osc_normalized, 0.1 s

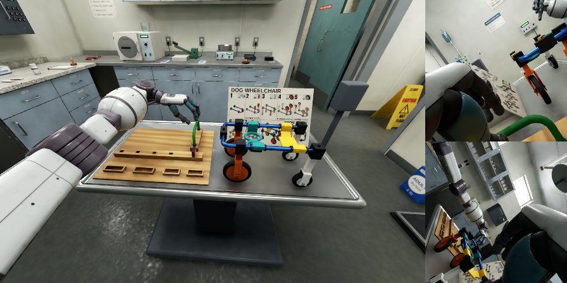R 522 -538 301, 58 47 -67, 3 81 59, 46, tips 21 25 154, 29 91 154, 6 91 154. L 960 147 139, -1 -54 -84, 1 84 -54, 30, tips 21 -33 153, 34 -83 155, 9 -83 154. Base. Head 3 36. Camera 262 5 511, 81 4 -59, 5 -100 0

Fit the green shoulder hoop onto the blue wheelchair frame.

[0.000, 0.000, 0.000, 0.000, 0.000, 0.000, 0.23, 0.000, 0.000, 0.000, 0.000, 0.000, 0.000, 0.000, 0.000, 0.000, 0.002, -0.027, -0.048, 0.000, 0.000, 0.000, 0.56, 0.000, -0.016, 0.000, 0.000, 0.019, 0.000, 0.000, 0.019, 0.000, 0.000, 0.000, 0.000, 0.000, 0.000]
